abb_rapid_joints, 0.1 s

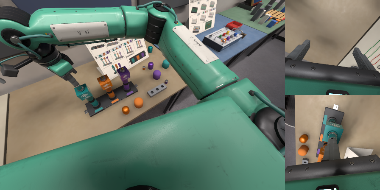R joints 97 -7 -83 89 -83 97 -35, 443 184 242, 1 -1 -100, 75 66 0, 0. L joints 98 80 -74 113 -79 111 -107, 448 460 296, -1 0 -100, -60 80 1, 110. Torso joints 593. Base. Camera 116 -18 568, 48 -15 -86, -30 -95 0
T_ROB_R: MoveAbsJ [97.4,-6.8,-82.6,89.0,-83.5,97.2,-34.9], vmax, fine, tool0;
T_ROB_R: g_MoveTo 0.0;
T_ROB_L: MoveAbsJ [97.6,80.1,-74.1,113.3,-78.9,111.4,-107.4], vmax, fine, tool0;
T_ROB_L: g_MoveTo 110.0;
Set_torso [593.4];
Set_base [0.0,0.0,0.0];

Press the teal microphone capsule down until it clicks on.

T_ROB_R: MoveAbsJ [98.3,-6.3,-81.5,89.1,-82.5,98.2,-35.0], vmax, fine, tool0;
T_ROB_R: g_MoveTo 40.0;
T_ROB_L: MoveAbsJ [97.9,80.2,-73.9,113.6,-78.6,111.8,-107.1], vmax, fine, tool0;
Set_base [0.1,0.1,0.0];
